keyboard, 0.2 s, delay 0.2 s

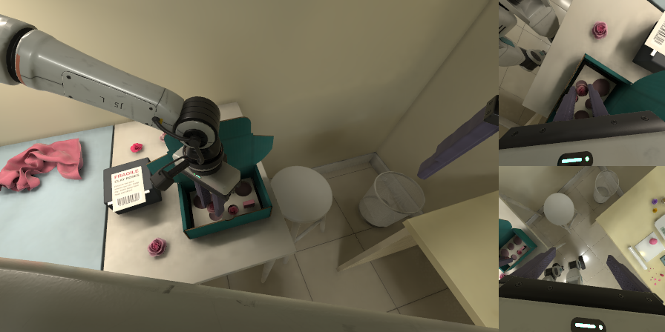R 305 250 133, 7 99 12, 84 0 -54, 128. L -88 492 225, -5 100 -7, -83 0 56, 30. Base. Head 7 55. Camera 569, 0 82 57, 100 0 0

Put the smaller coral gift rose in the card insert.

L> x3
